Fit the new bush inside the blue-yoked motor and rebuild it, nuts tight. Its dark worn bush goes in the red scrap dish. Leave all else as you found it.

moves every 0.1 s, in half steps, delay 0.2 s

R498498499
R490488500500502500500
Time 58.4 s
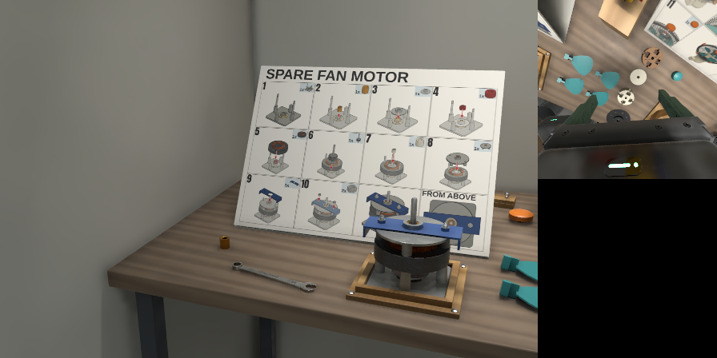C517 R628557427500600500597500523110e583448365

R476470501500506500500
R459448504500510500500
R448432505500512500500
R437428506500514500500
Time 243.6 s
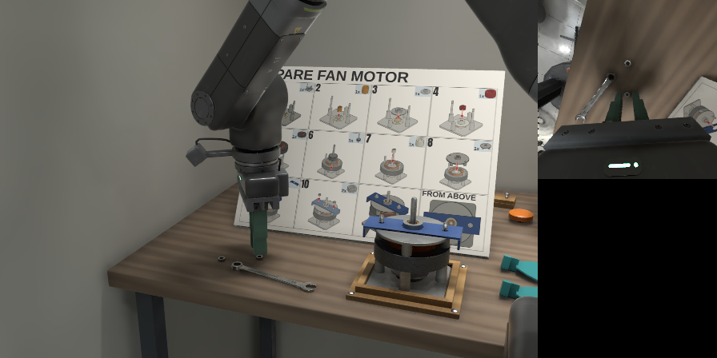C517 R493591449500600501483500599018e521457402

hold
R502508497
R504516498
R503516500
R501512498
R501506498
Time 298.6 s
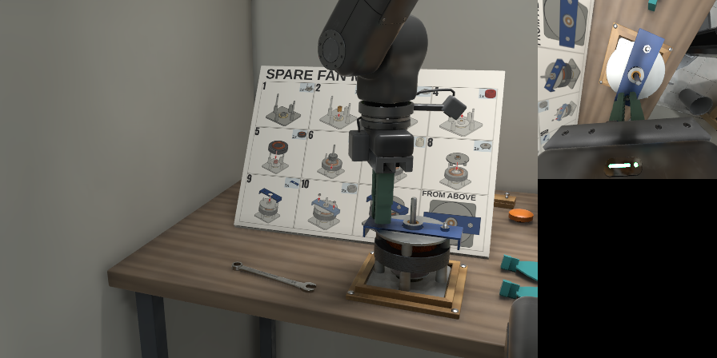C517 R536572431500600500494500400009e549433387

R504498498500550500509
R504498498500518500500
hold
hold
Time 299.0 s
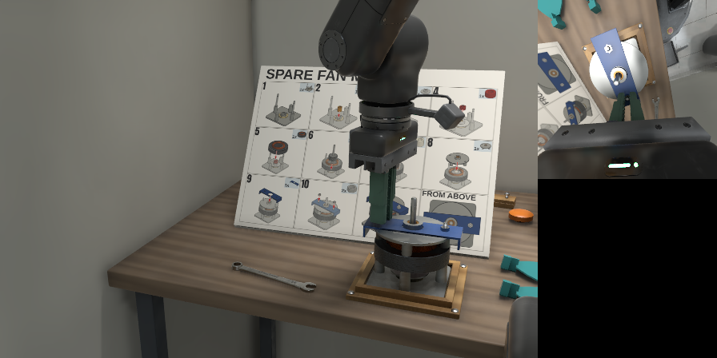C517 R536572431500600500439500421009e550433387

hold
R500500500500494500500
R501500498500464500500
R501500498500430500500
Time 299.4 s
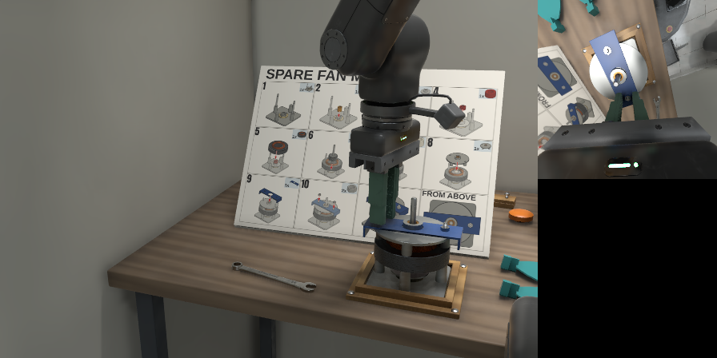C517 R536572431500600500438500422018e550433387

R501498498500406500500
R501498498500394500500
R501498498500390500500
R501500498500390500500
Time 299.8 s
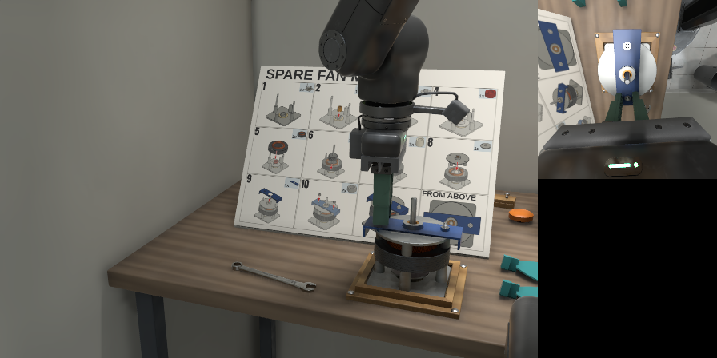C517 R536572431500600500479500402018e549433387

R501500498500390500500
R501500498500390500500
R501498498500390500500
R503498500500390500500
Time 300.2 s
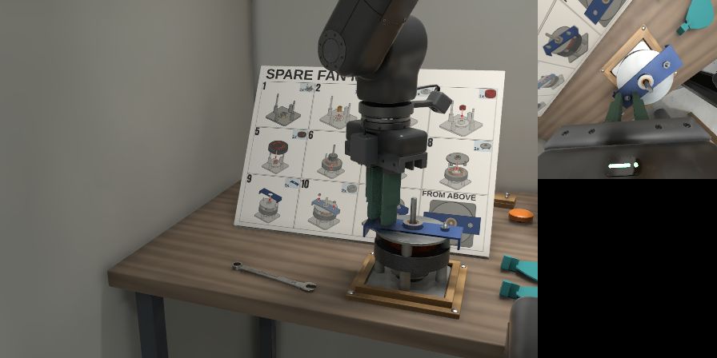C517 R536572431500600500558500419018e549433387

R503498500500390500500
R501500498500390500500
R501500498500390500500
R501498498500390500500
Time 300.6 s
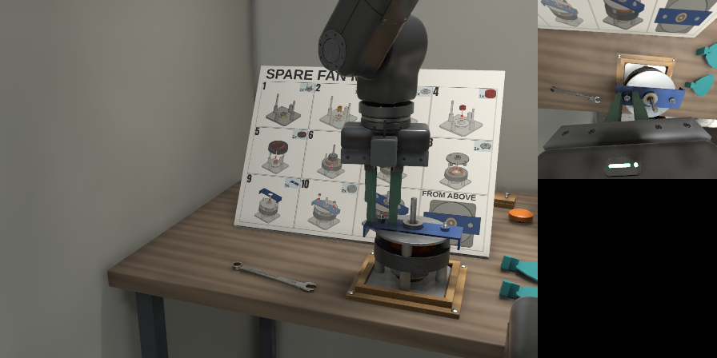C517 R536572431501600500599499488018e549433387

R503498500500390500500
R503498500500390500500
R501500498500390500500
R501500498500390500500
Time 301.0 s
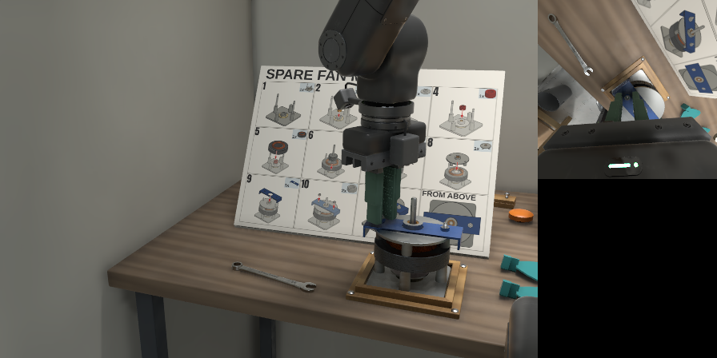C517 R536572431500600500575500566018e549433387

R501500498500390500500
R501498498500390500500
R501498498500390500500
R501498498502390501500
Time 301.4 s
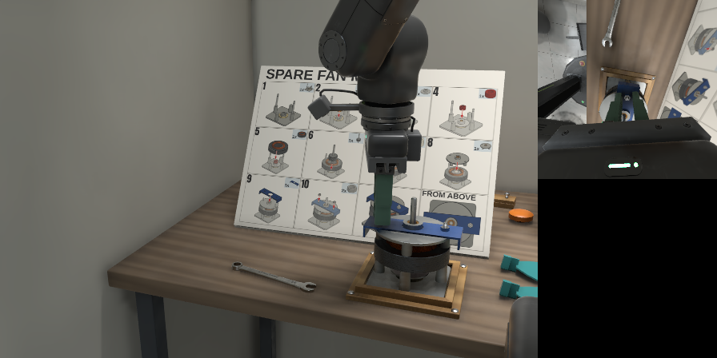C517 R536572431500600500502500600018e549433387

R501500498502390501500
R503500500500390500500
R503498500500400500500
R501498498500416500500
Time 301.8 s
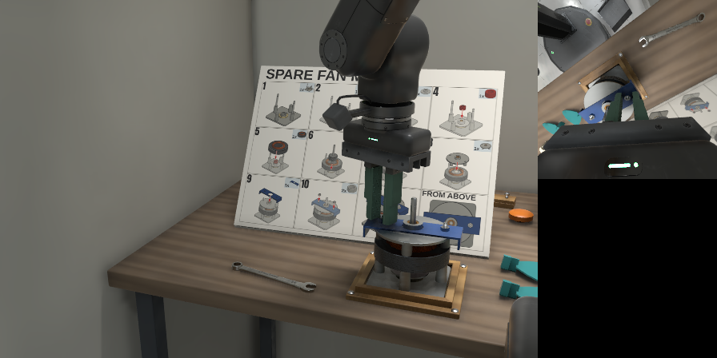C517 R536572431500600500428499569018e550433387

R502498497500450500500
R501500498502482501500
hold
R501498498500500500482
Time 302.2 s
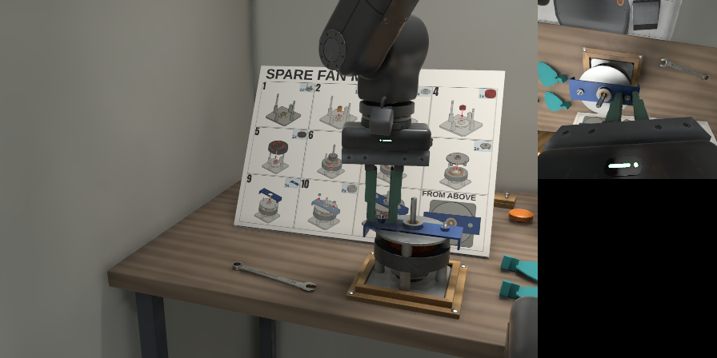C517 R536572431500600500401500516018e550433387

hold
hold
hold
hold
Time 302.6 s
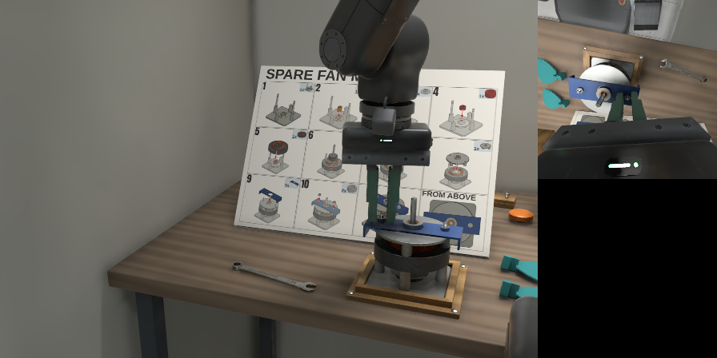C517 R536572431500600500401500514009e550433387

hold
R503500500500536500500
R503500500500574500500
R503500500500596500500
R503500500500604500500
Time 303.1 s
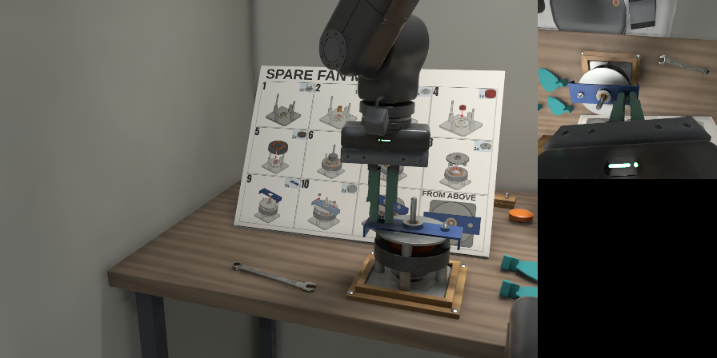C517 R536572431500600500405500533009e550433387

R503500500500608500500
R503500500500610500500
R503500500500612500500
R503500500500610500500
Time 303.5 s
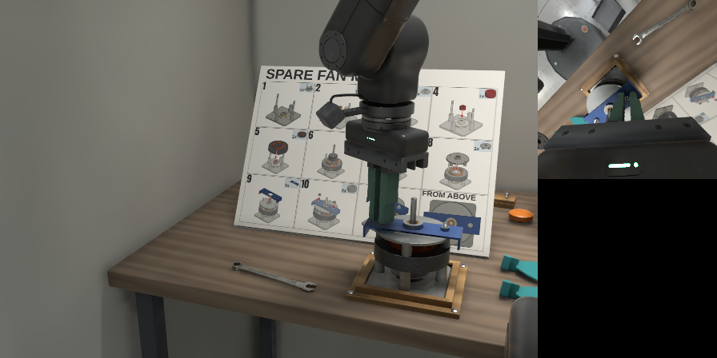C517 R536572431500600501456499590009e550433387

R503500500500610500500
R503500500500610500500
R503500500500610500500
R503500500500610500500
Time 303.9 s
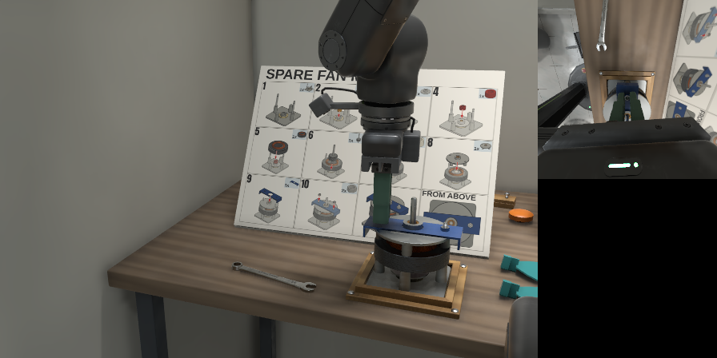C517 R536572431500600501528499596009e549433387

R503500500500610500500
R504500498500610500500
R504500498500610500500
R501500498500612500500
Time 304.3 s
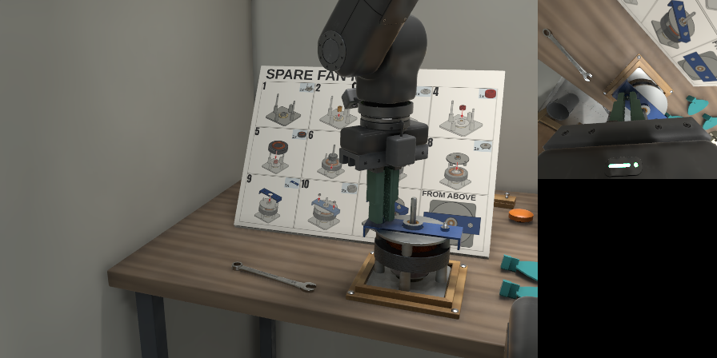C517 R536572431501600500594499535009e549433387

R501500498500612500500
R501500498500610500500
R501500498500610500500
R501500498500610500500
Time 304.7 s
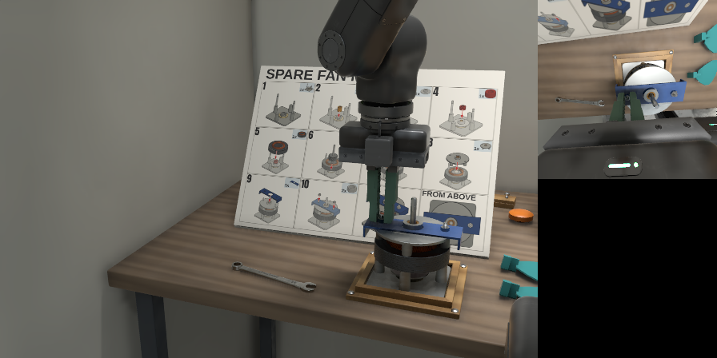C517 R536572431501600500588499453009e549433387

R501500498500610500500
R501500498500610500500
R501500498500610500500
R501500498500608500500
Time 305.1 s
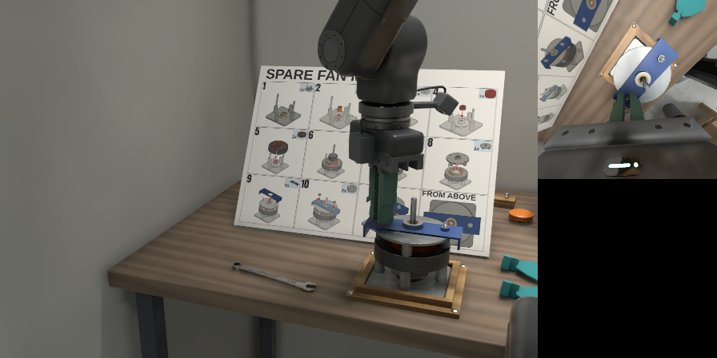C517 R536572431500600499525499403009e549433387

R501500498500600500500
R501500498500586500510
R501500498500550500500
R501500498500516500500
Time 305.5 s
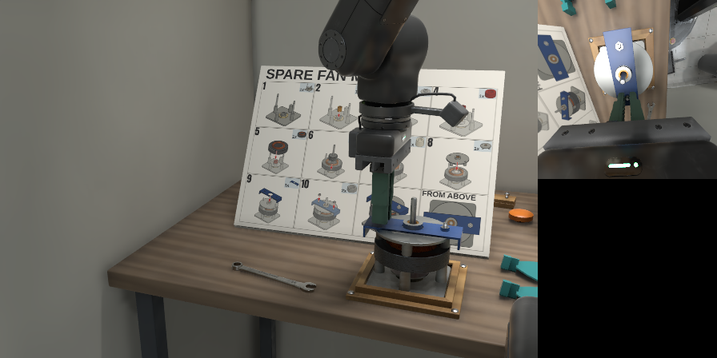C517 R536572431500600499450499413009e549433387

hold
R501500498500500500500
hold
R503498500500494500500
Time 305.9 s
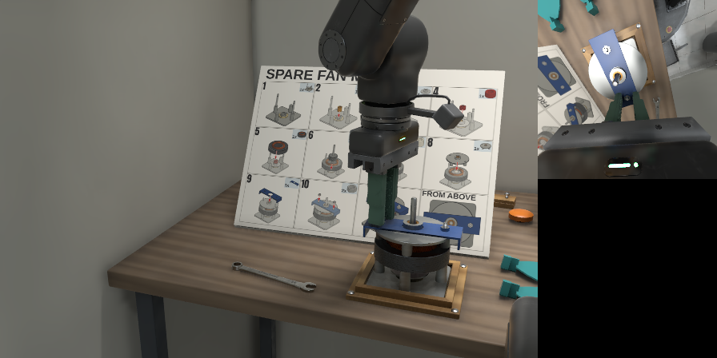C517 R536572431500600499438499422019e549433387

R503498500502464501500
R501498498502430501500
R502500497500406500500
R501500498500396500500
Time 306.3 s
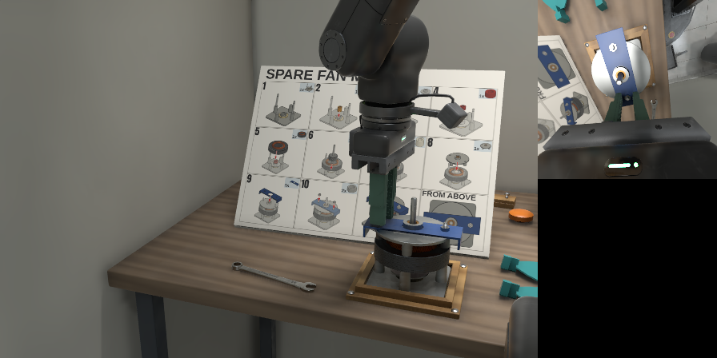C517 R536572431500600500447500415019e549433387

R503500500500392500500
R503498500500390500500
R501498498500390500500
R501498498500390500500
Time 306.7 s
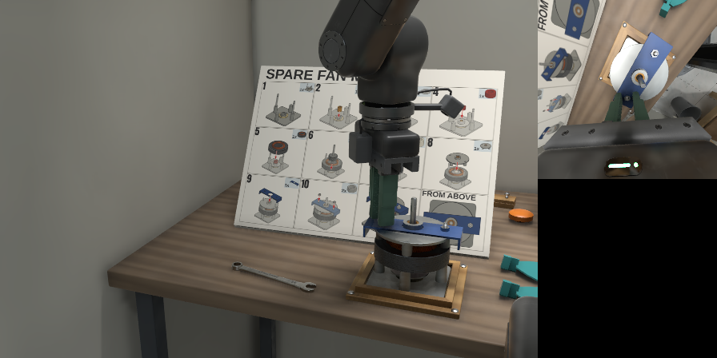C517 R536573431500600500530500405019e549433387

R501500498500390500500
R501500498500390500500
R501500498500388500500
R503498500500388500500
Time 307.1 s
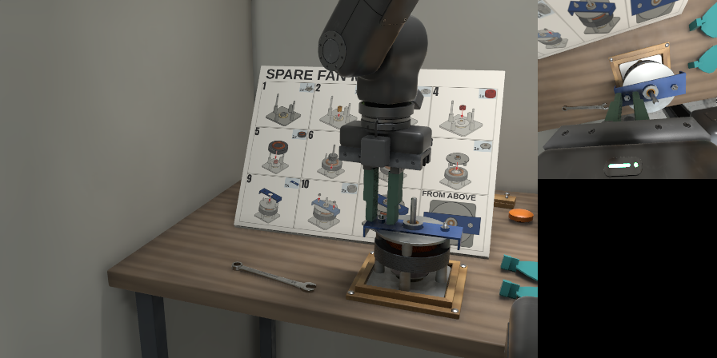C517 R536573431500600500591499458019e549433387

R503498500500390500500
R501498498500390500500
R501500498500390500500
R501500498500390500500
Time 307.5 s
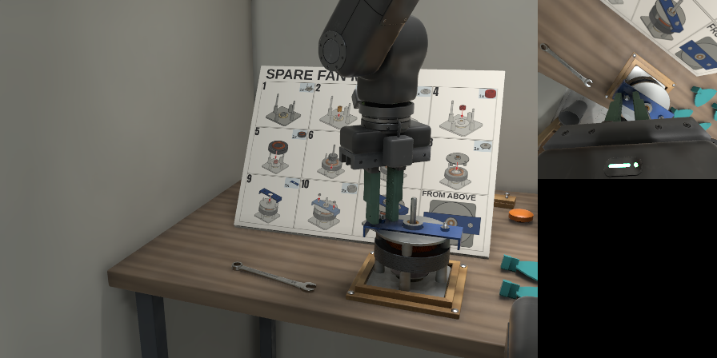C517 R536572431501600500596499530019e549433387

R501498498500390500500
R501498498500390500500
R503500500500390500500
R503500500502390501500
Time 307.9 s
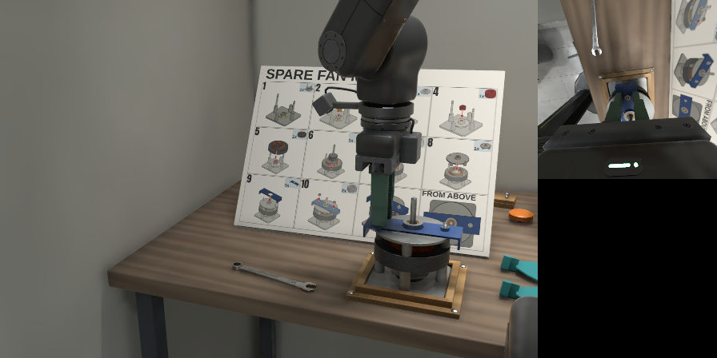C517 R536572431501600500542500591019e549433387

R501498498502390501500
R501498498500390500500
R500500500500390500500
R501500498500392500500
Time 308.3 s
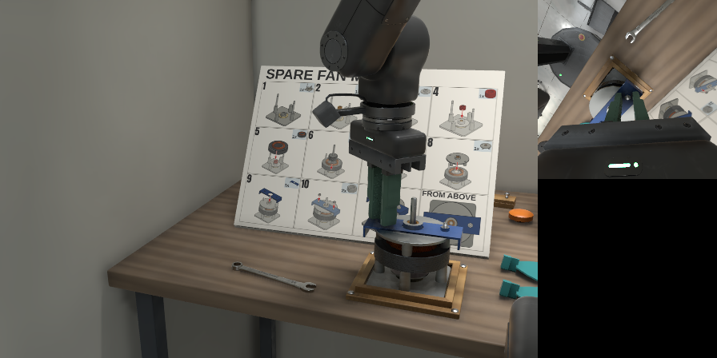C517 R536572431500600500452500588019e549433387

R501498498500400500500
R501498498500414500500
R503498500502450501500
R503500500502482501500
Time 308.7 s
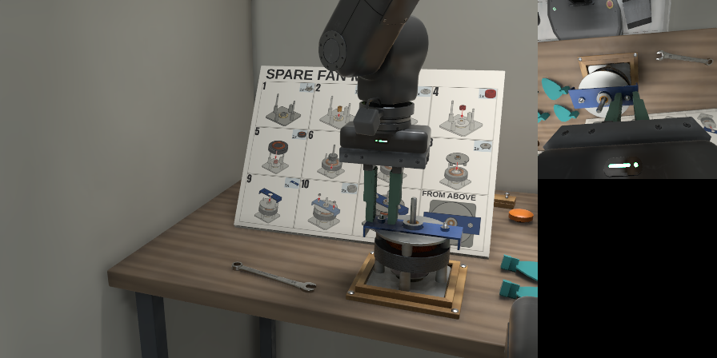C517 R536572431500600500404500529019e549433387

R501500498500498500500
R501500498500500500481
R501498498
hold
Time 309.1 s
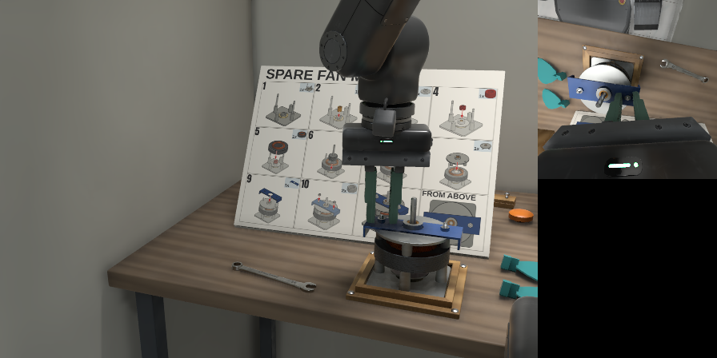C517 R536573431500600500401500514019e549433387

hold
hold
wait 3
R501500498500536500500
R501500498500574500500
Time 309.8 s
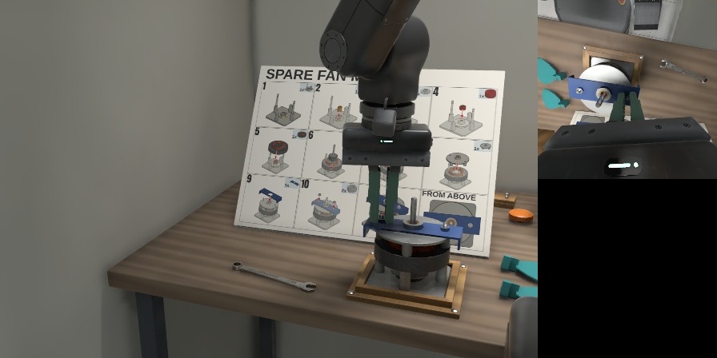C517 R536572431500600500401499514009e549433387

R501500498500596500500
R501500498500606500500
R503500500500610500500
R503500500500610500500
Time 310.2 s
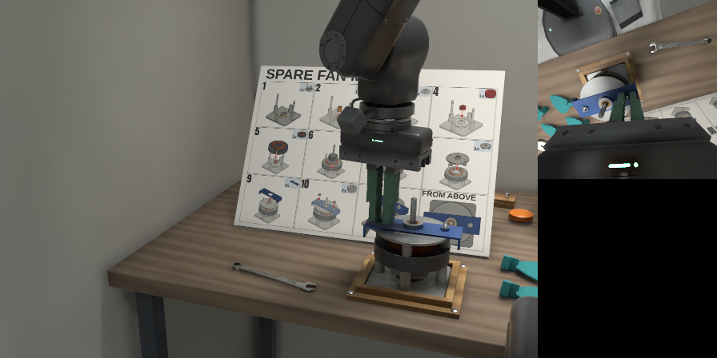C517 R536572431500600501424499565009e549433387

R503500500500610500500
R501500498500610500500
R501500498500610500500
R503500500500610500500
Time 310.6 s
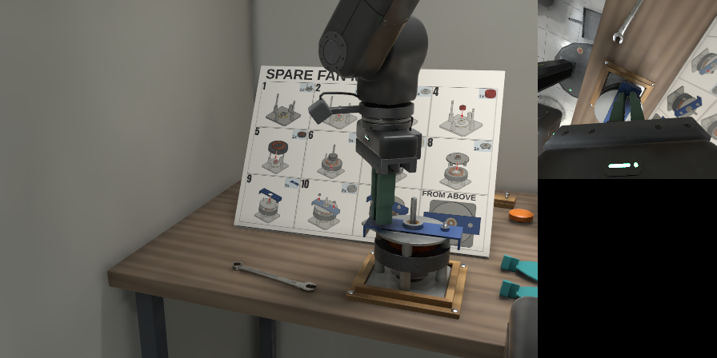C517 R536573431500600501497499600009e549433387

R503500500500610500500
R503500500500610500500
R503500500500610500500
R503500500500610500500
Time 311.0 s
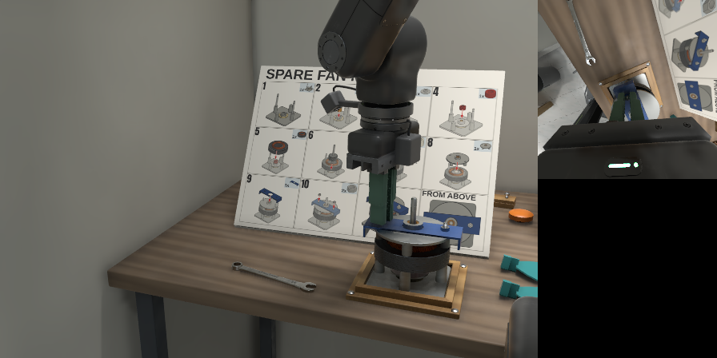C517 R536573431501600500564499577009e549433387

R503500500500610500500
R503500500500610500500
R503500500500610500500
R503500500500612500500
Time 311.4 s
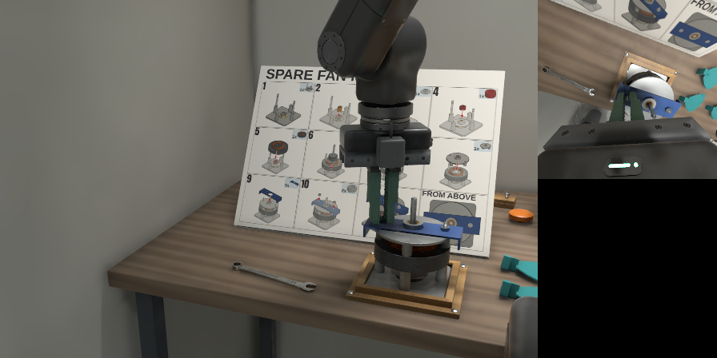C517 R536573431501600500600499504009e549433387

R503500500500612500500
R501500498500610500500
R501500498500610500500
R503500500500610500500
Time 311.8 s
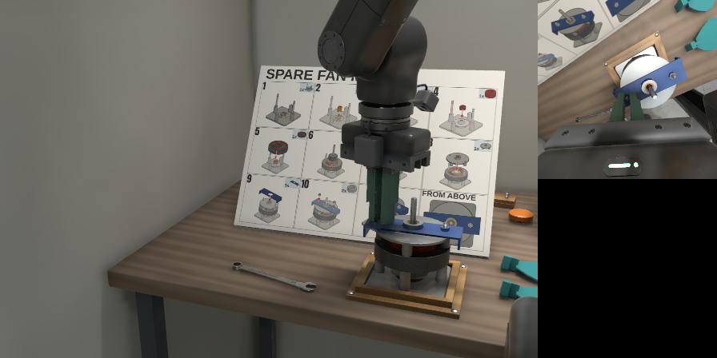C517 R536573431500600499562499422009e549433388

R503500500500610500500
R503500500500608500500
R503500500500600500500
R501500498500586500510
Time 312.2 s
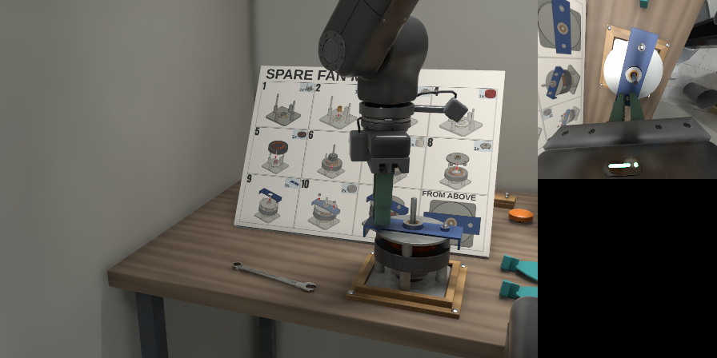C517 R536573431500600499484499401009e549433388

R501500498500550500500
R501500498500516500500
R501500498500502500500
R503498500500494500500
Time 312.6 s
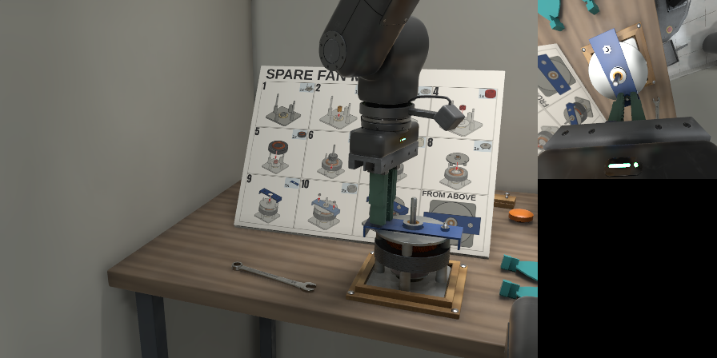C517 R536573431500600500438499421019e549433388

R503498500500464500500
R501498498500430500500
R501500498500406500500
R501500498500396500500
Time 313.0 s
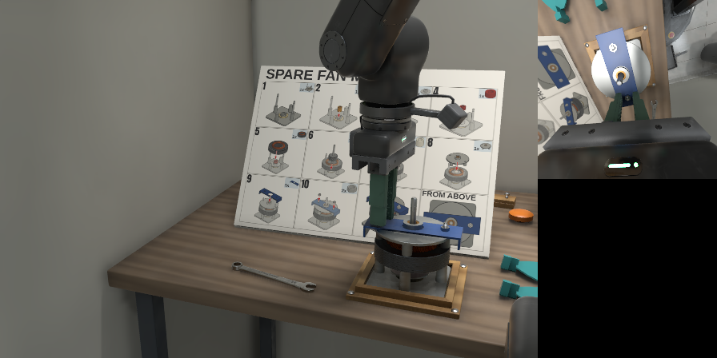C517 R536573431500600499453499411019e549433388

R501498498500392500500
R501498498500390500500
R501498498500390500500
R503500500500390500500
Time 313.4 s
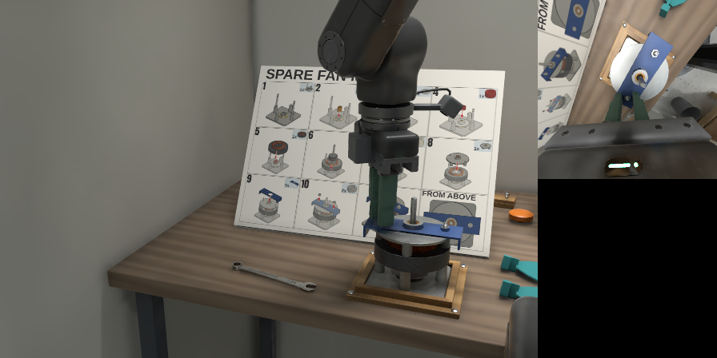C517 R536573431500600499520499402019e549433388

R503500500500390500500
R501500498499390502500
R501498498499388502500
R501498498500388500500
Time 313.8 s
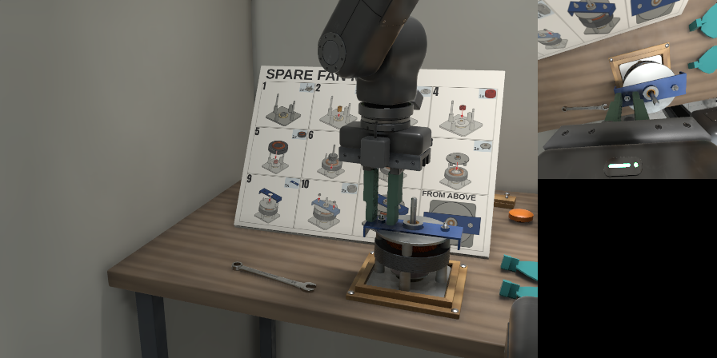C517 R536573431501600500586499449019e549433388

R501498498500390500500
R501500498500390500500
R503500500502390501500
R503500500502390501500
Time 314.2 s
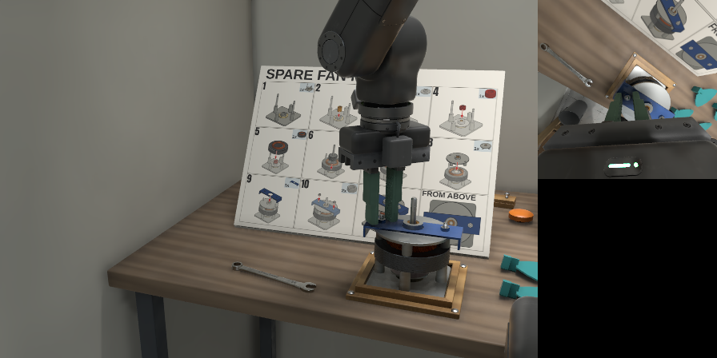C517 R536573431501600500596500530019e549433387

R501498498500390500500
R501498498500390500500
R501498498500390500500
R501500498500390500500
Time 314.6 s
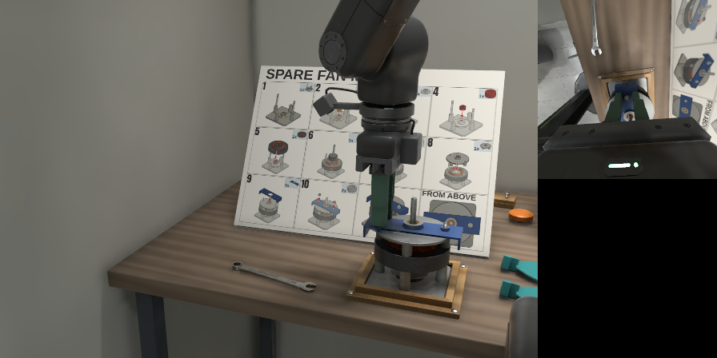C517 R536573431500600500542500591019e549433387

R501500498502390501500
R501498498502390501500
R503498500501390498500
R503500500501392498500
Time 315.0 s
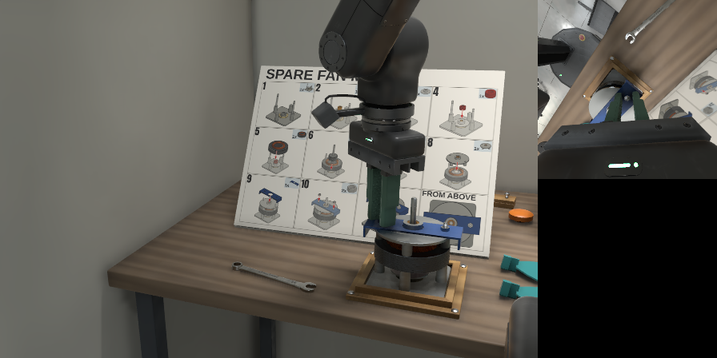C517 R536573431500600500452500588019e549433387

R501500498500400500500
R501498498500414500500
R501498498500450500500
R501498498500484500500
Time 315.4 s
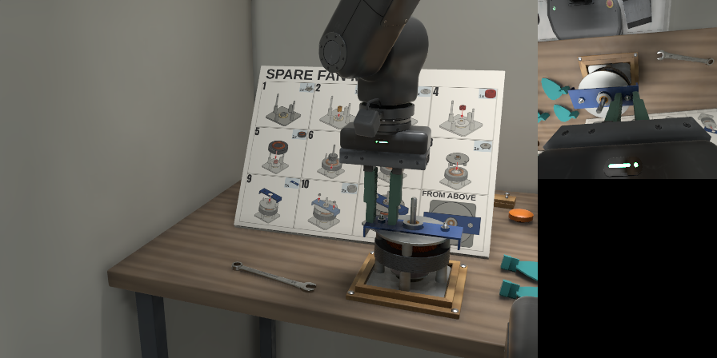C517 R536573431500600500404500529019e549433387

hold
R501500498500500503481
hold
R503498500500500500500
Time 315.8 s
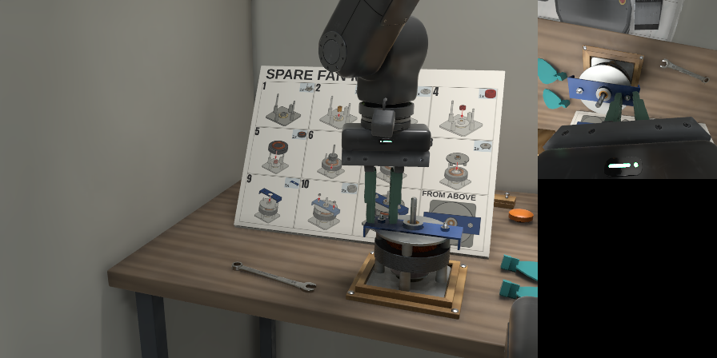C517 R536573431500600500401500515019e549433387

hold
hold
R501500498
hold
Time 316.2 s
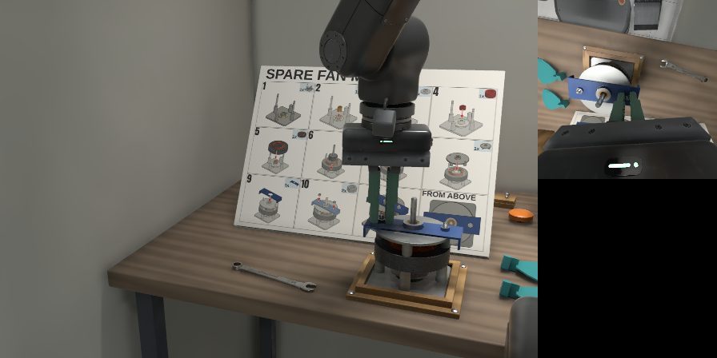C517 R536573431500600500401500515009e549433387

hold
R501500498500542500500
R501500498500584500500
R501500498500602500500
R501500498500608500500
R501500498500610500500
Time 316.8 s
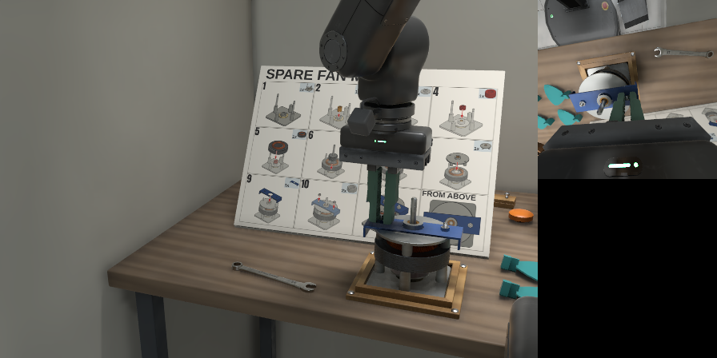C517 R536573431500600500410500544009e549433387

R501500498500610500500
R501500498500610500500
R501500498500610500500
R501500498500610500500
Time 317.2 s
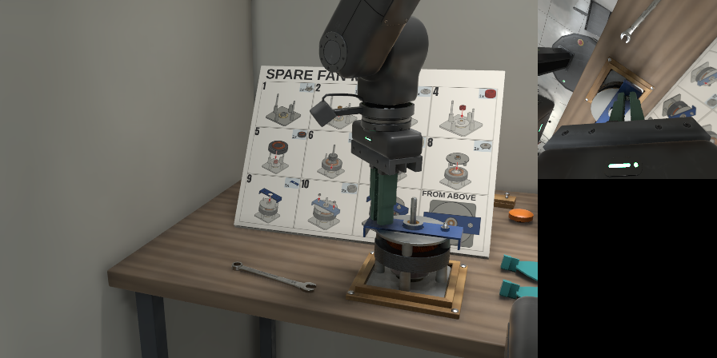C517 R536573431500600501481499598009e549433387

R501500498500610500500
R503500500500610500500
R503500500500610500500
R503500500500610500500
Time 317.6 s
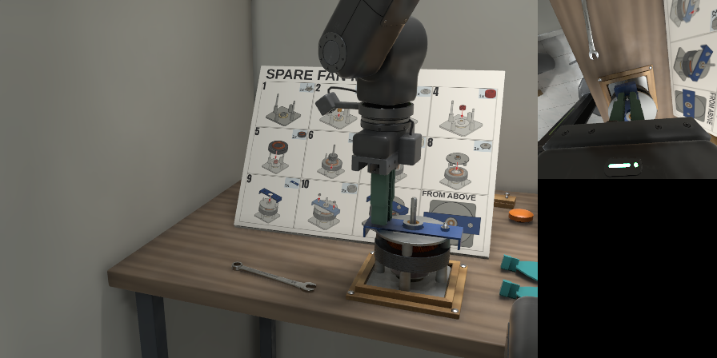C517 R536573431501600500560499580009e549433387

R501500498500610500500
R501500498500612500500
R503500500500612500500
R503500500500610500500
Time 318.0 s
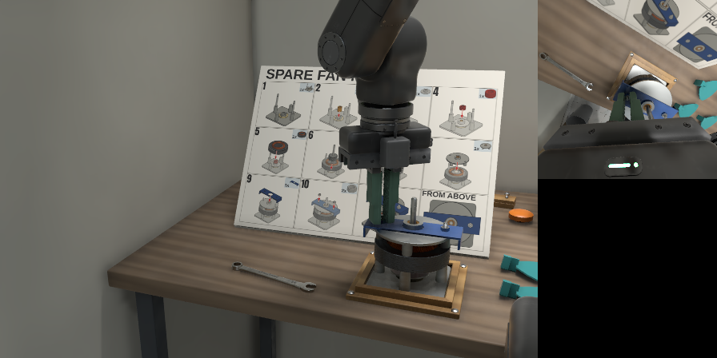C517 R536573431501600500600499509009e549433387

R503500500500610500500
R503500500500610500500
R503500500500610500500
R503500500500610500500
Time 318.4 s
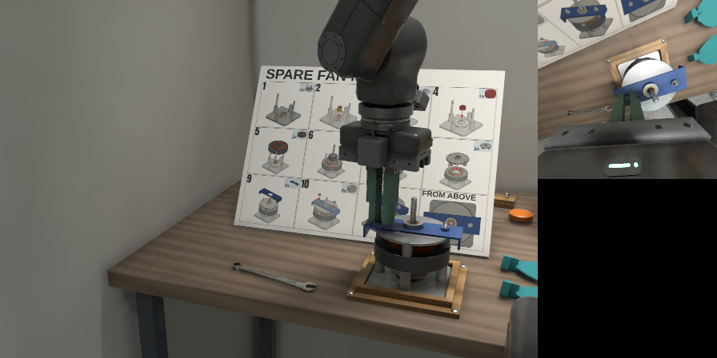C517 R536573431500600499574499432009e549433388

R501500498500610500500
R501500498500608500500
R503500500500596500500
R503500500500560500500
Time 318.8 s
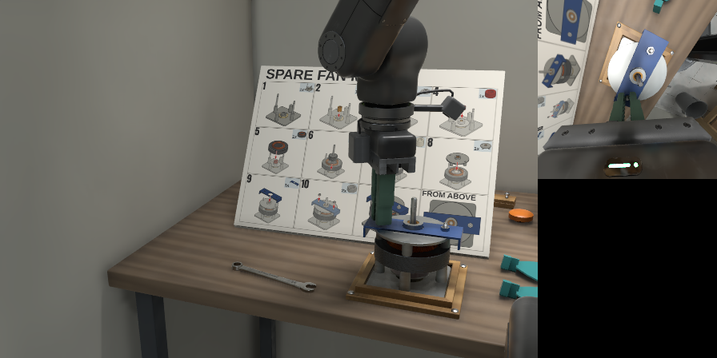C517 R536573431500600499501499400009e549433388

R503500500500522500510
R501500498500506500509
hold
hold
